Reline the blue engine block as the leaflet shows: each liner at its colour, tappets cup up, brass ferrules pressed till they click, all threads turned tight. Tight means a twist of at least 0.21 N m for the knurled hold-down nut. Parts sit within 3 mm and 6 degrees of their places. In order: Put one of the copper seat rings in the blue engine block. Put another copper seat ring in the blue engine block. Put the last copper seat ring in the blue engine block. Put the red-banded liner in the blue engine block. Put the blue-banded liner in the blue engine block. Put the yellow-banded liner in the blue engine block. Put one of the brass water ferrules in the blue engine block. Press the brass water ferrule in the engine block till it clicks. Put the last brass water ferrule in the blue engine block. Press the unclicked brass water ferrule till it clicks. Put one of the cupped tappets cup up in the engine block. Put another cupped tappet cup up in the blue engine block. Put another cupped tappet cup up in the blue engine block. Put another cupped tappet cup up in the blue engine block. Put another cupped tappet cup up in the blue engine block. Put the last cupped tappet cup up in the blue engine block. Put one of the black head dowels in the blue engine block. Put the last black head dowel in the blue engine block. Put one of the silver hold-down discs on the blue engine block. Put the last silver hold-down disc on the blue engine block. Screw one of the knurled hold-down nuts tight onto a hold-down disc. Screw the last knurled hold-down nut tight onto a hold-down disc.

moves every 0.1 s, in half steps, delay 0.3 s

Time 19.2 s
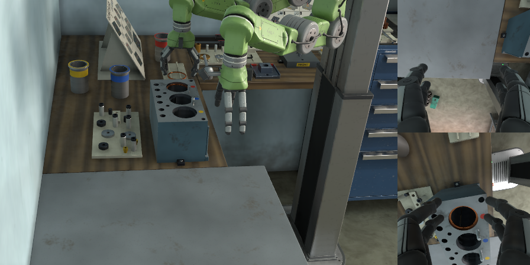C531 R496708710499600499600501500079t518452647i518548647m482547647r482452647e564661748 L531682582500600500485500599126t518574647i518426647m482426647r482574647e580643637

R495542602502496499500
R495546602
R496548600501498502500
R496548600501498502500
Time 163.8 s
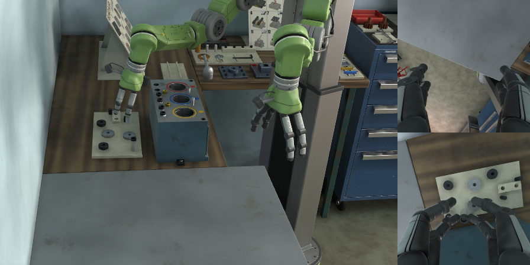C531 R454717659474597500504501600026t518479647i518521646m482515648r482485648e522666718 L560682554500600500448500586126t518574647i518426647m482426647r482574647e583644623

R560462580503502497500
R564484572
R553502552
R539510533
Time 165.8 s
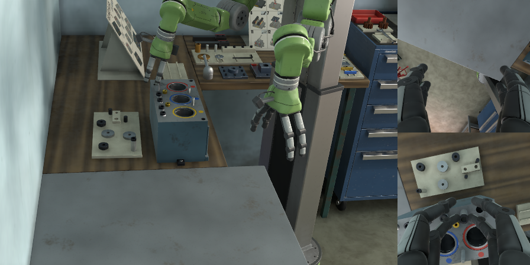C531 R474707685475597501504500600026t518479647i518521646m482515648r482485648e540667738 L560682554500600500448500586126t518574647i518426647m482426647r482574647e583644623

R501520502
R500522503
R500518503
R503514503
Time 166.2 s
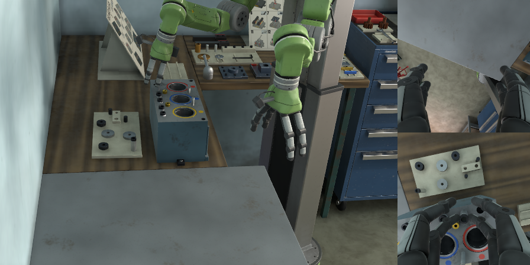C531 R474709684475597501504500600026t518479647i518521646m482515648r482485648e540668738 L560682554500600500448500586126t518574647i518426647m482426647r482574647e583644623

hold
hold
R500500503
hold
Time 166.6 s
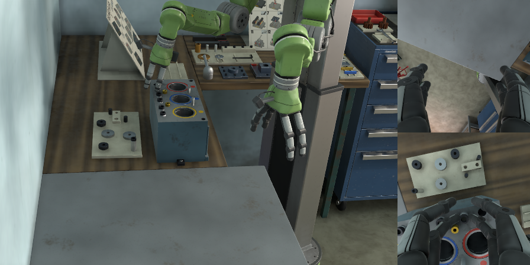C531 R474712684475597501504500600026t518479647i518521646m482515648r482485648e541669739 L560682554500600500448500586126t518574647i518426647m482426647r482574647e583644623

Rm500493498r500507498
Rm500498499r500502499
R500500503500498500500t500499500i500501500m500501500r500499500
Rt500498500i500502500r500499500
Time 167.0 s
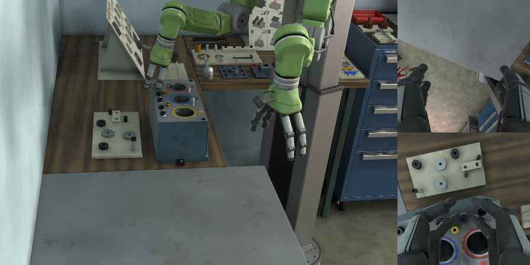C531 R474712684475597501504500600026t518479647i518521646m482515648r482485648e541669739 L560682554500600500448500586126t518574647i518426647m482426647r482574647e583644623

R503498503t500497500i500503500m500502500r500498500
R503488503t500498500i500502500m500502500r500498500
R498474501t500501500i500499500
R495468497498502501500t500502500i500497500m500502500r500498500
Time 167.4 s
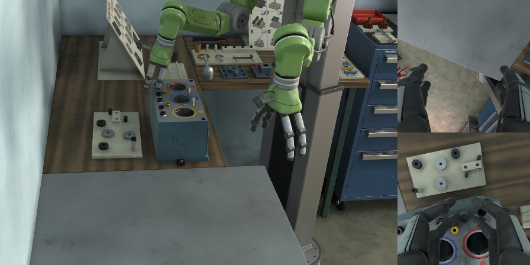C531 R474712685476597501504500600029t518478647i518523646m482516648r482484648e541669739 L560682554500600500448500586126t518574647i518426647m482426647r482574647e583644623

R487470490500506500500m500505499r500495499
R471480472500512500500m500504499r500496499
R455494454499516498500
R448518439500520500500r500499499
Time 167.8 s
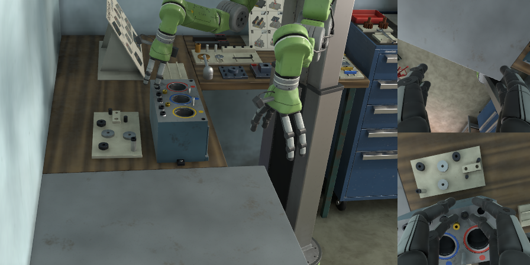C531 R473707683475597501505500600027t518479647i518521646m482519648r482481648e539667737 L560682554500600500448500586126t518574647i518426647m482426647r482574647e583644623

R449538428500522500500
R456554424498524501500
R468562425497524503500
R480568428497524503500
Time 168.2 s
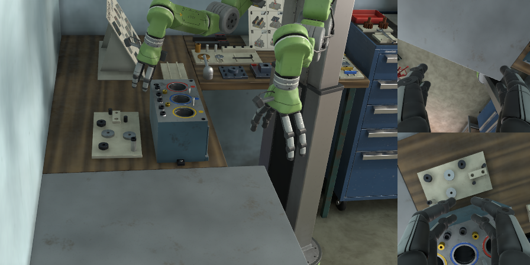C531 R463710671477597506519499598026t518479647i518521646m482521647r482479646e528666724 L559682554500600500448500586126t518574647i518426647m482426647r482574647e583644623

R487568429497524503500
R495566433496522501500
R502558441496518501500r500501500
R506544455498514501500
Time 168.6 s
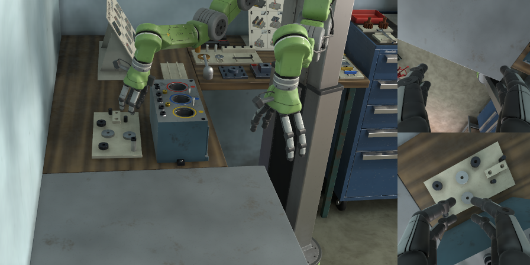C531 R457724655478597510537499593026t518479647i518521646m482522647r482478646e519667710 L560682554500600500448500586126t518574647i518426647m482426647r482574647e583644623

R509528471498510501500
R507514486
hold
hold
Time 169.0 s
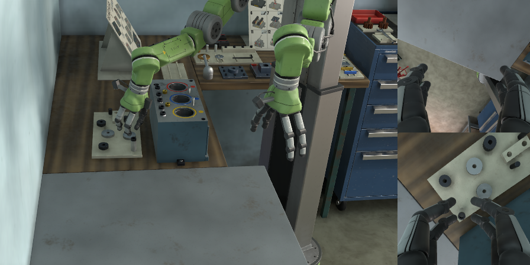C531 R458734644479597513547499588026t518479647i518521646m482522647r482479646e515666700 L560683554500600500448500586126t518574647i518426647m482426647r482574647e583644623

hold
R501508504
R501516504498500501500
R500522503
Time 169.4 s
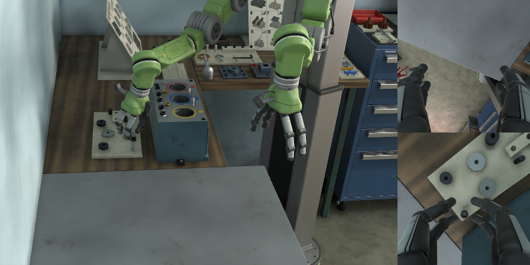C531 R459734644478597512547500588026t518479647i518521646m482522647r482479646e515666700 L560682554500600500448500586126t518574647i518426647m482426647r482574647e583644623

R501522502
R501518502
R501512504
R501504504
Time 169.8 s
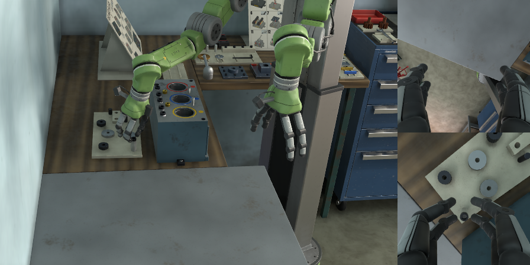C531 R458739644478597512547500588026t518479647i518521646m482522647r482479646e515667700 L560683554500600500448500586126t518574647i518426647m482426647r482574647e583644623

hold
hold
hold
Rm500491499r500507500
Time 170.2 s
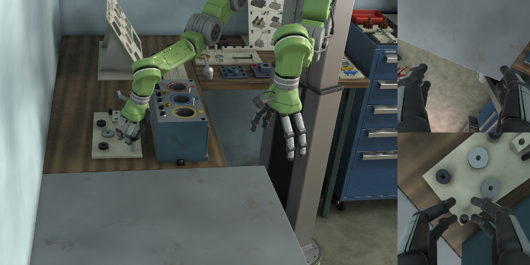C531 R459741644478597511547500588026t518479647i518521646m482522647r482479646e515667700 L560682554500600500448500586126t518574647i518426647m482426647r482574647e583644623

hold
Rm500491499r500508500
Rm500491499r500508499
Rm500491498r500509498
Rm500490498r500510498
Rm500491497
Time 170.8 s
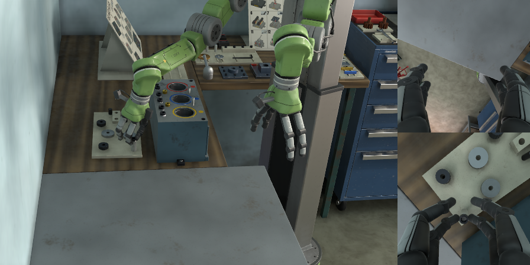C531 R459741644478597511547500588026t518479647i518521646m482515647r482485647e515667700 L560682554500600500448500586126t518574647i518426647m482426647r482574647e583644623

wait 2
R500486503
R500470503
R498448507
R499430517500502500500
R495420534
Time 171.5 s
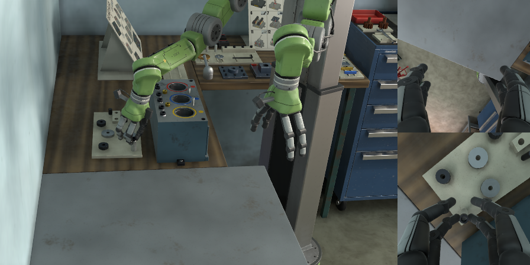C531 R458739644478597511547500588026t518479647i518521646m482515648r482485648e516667701 L560683554500600500448500586126t518574647i518426647m482426647r482574647e583644623

R493422553
R496428572502502499500
R499434585
R506440590502504499500
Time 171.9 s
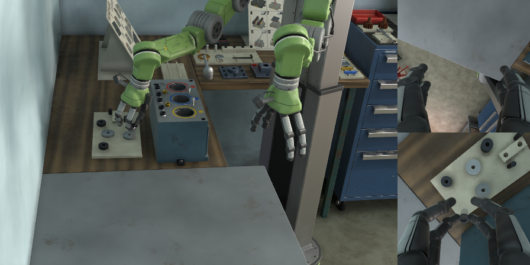C531 R458725649478597511548501588026t518479647i518520646m482515648r482485648e517666706 L560683554500600500448500586126t518574647i518426647m482426647r482574647e583644623

R513442592
R520446591
R530448590
R540456590502502499500
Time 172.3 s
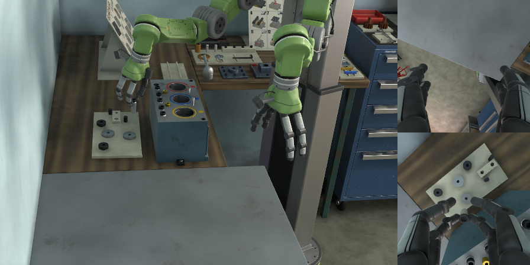C531 R458711666478597511549502587026t518479647i518520646m482515648r482485648e522665718 L560682554500600500448500586126t518574647i518426647m482426647r482574647e583644623

R547466589503504497500
R549486579
R546504566e550496549
R536518545503502500500
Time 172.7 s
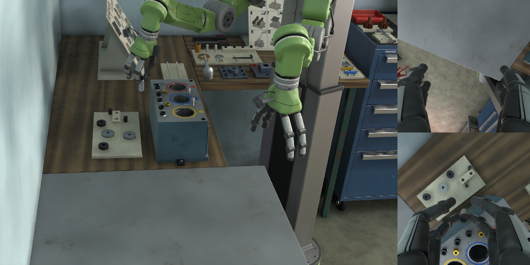C531 R464701684478597510550502587026t518479647i518520646m482515648r482485648e532663731 L560682554500600500448500586126t518574647i518426647m482426647r482574647e583644623

R522524526
R510516512
hold
hold
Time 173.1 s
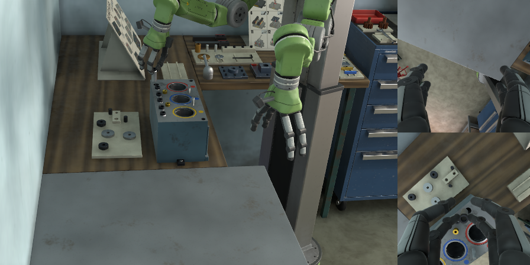C531 R473702696478597512551501586026t518479647i518520646m482515648r482485648e540664739 L560682554500600500448500586126t518574647i518426647m482426647r482574647e583644623

hold
R504502502
R504506502
R504508502
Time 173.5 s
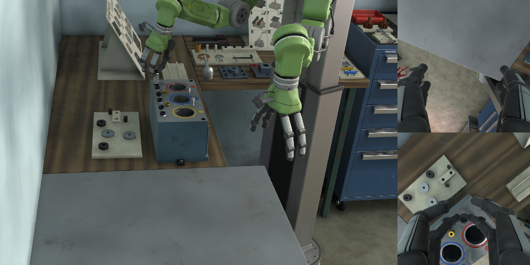C531 R473704696478597512551500586026t518479647i518520646m482515648r482485648e541665739 L559683554500600500448500586126t518574647i518426647m482426647r482574647e583644623

R501508502
R501510502
R501508502
R501504502
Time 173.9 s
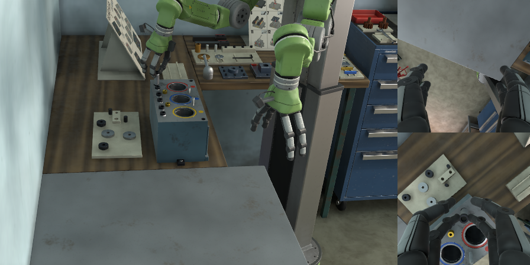C531 R474705696478597512551500586026t518479647i518520646m482515648r482485648e541665740 L560682554500600500448500586126t518574647i518426647m482426647r482574647e583644623

hold
hold
hold
R501506504
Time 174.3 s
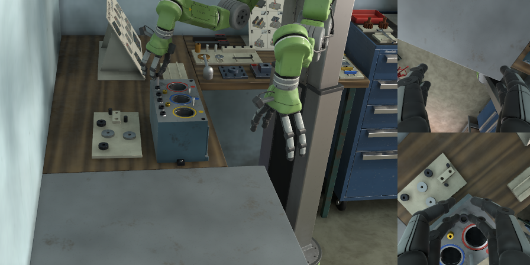C531 R474707696479597512551500586026t518479647i518520646m482515648r482485648e541666740 L560682554500600500448500586126t518574647i518426647m482426647r482574647e583644623

R501514504
R503520503
R501522502
R503518503
R503512503
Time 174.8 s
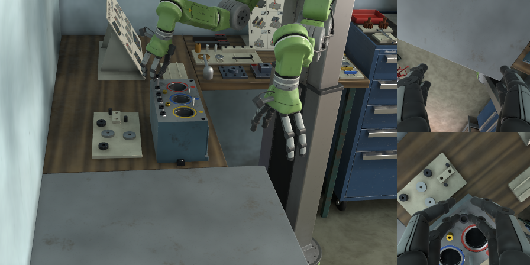C531 R474709696479597513551500586026t518479647i518520646m482515648r482485648e542667740 L560682554500600500448500586126t518574647i518426647m482426647r482574647e583644623

R503506503
R501502502
R501502502499500498500
hold
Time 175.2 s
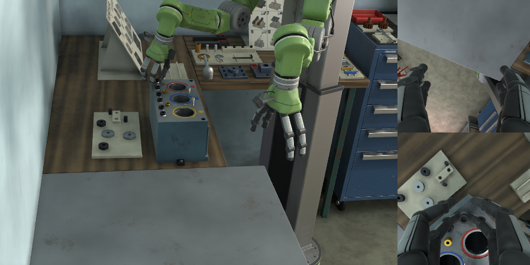C531 R474712696478597512551500586026t518479647i518520646m482515648r482486648e542669740 L560682554500600500448500586126t518574647i518426647m482426647r482574647e583644623

hold
Rm500493498r500507498
Rm500498499r500502499
R503500503500498500500t500499500i500501500m500501500r500499500
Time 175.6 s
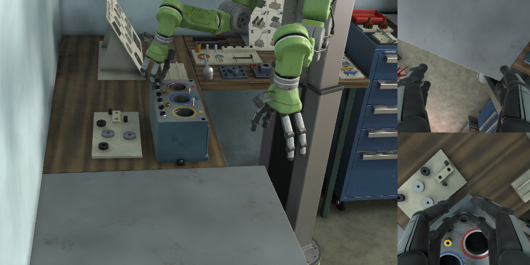C531 R474713696479597512551501586026t518479647i518520646m482515648r482486648e542669740 L560682554500600500448500586126t518574647i518426647m482426647r482574647e583644623

R503498503t500498500i500502500r500498500
R501488502t500497500i500503500m500502500r500498500
R500476503t500499500i500501500
R493468504500498500500t500501500i500499500
R483472504500496500500t500503500m500505499r500496499
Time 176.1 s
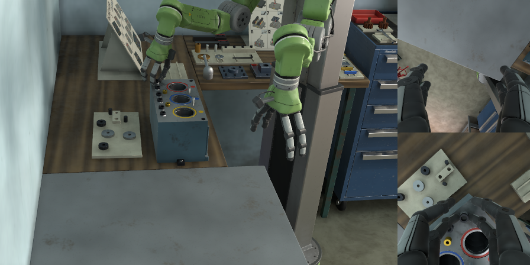C531 R474712696479597512550501586029t518477647i518522646m482516648r482483648e542668740 L560682554500600500448500586126t518574647i518426647m482426647r482574647e583644623

R461488504500492500500t500502500r500495499
R440508504500488500500r500496499
R424530507500486500500
R416550509501482502500
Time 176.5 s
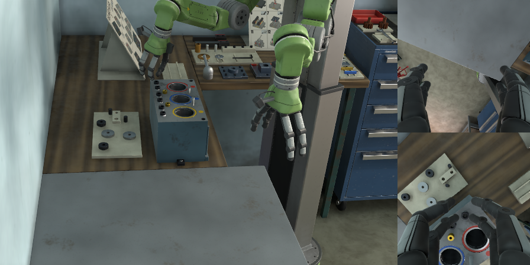C531 R470707696479597511548501588026t518479647i518521646m482520647r482481647e539666738 L560682554500600500448500586126t518574647i518426647m482426647r482574647e583644623

R417564513500482503500
R422570514498480501500m500499500
R428576514498480501500
R432578516498482504500
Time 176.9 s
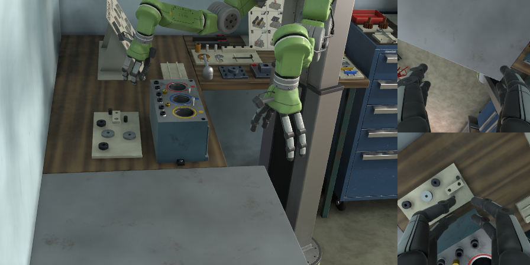C531 R453716697478597509537499593026t518479647i518521646m482522647r482479647e530669733 L559682554500600500448500586126t518574647i518426647m482426647r482574647e583644623

R439576518498482504500
R448568516497484503500
R462552511497488503500
R478536508500492503500
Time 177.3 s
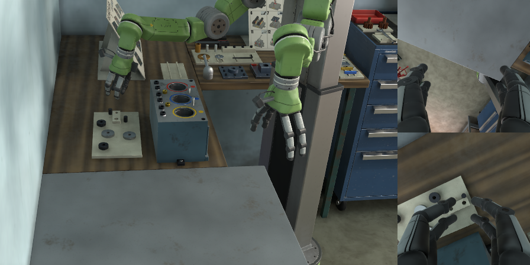C531 R438733700477597506524499597026t518479647i518521646m482521647r482479647e521673731 L560682554500600500448500586126t518574647i518426647m482426647r482574647e583644623

R491518505
hold
R501498502
hold
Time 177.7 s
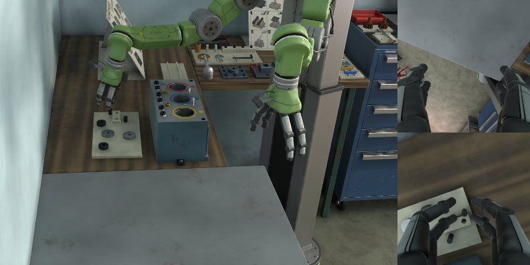C531 R432741701477597505518500598026t518479647i518521646m482521647r482479647e517674730 L559682554500600500448500586126t518574647i518426647m482426647r482574647e583644623

R501502502
R500508503498498501500
R500512503
R500514503
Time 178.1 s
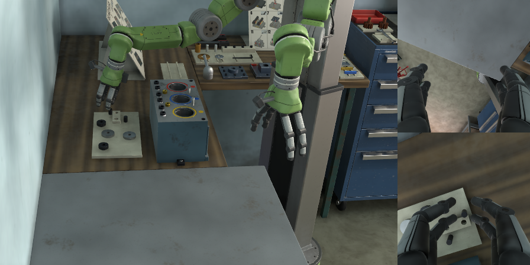C531 R432741701476597504518500598026t518479647i518521646m482521647r482479647e517674730 L560682554500600500448500586126t518574647i518426647m482426647r482574647e583644623

R501514502
R501514502
R501510502
R501506502
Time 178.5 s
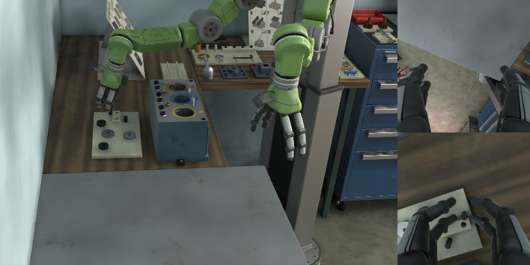C531 R432744701476597504517500598026t518479647i518521646m482521647r482479647e517675731 L560682554500600500448500586126t518574647i518426647m482426647r482574647e583644623

hold
hold
hold
Rm500495500r500505500
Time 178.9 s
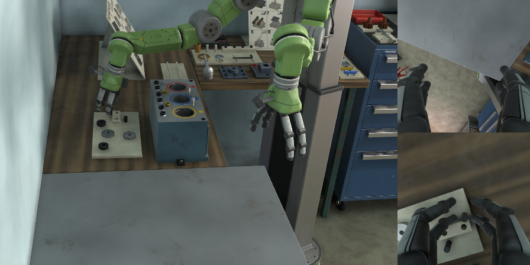C531 R432746701476597504517501598026t518479647i518521646m482521647r482479647e517675730 L560682554500600500448500586126t518574647i518426647m482426647r482574647e583644623

hold
Rm500495500
Rm500495499r500505499
Rm500494499r500506499
Rm500494499
Rm500495499r500505499
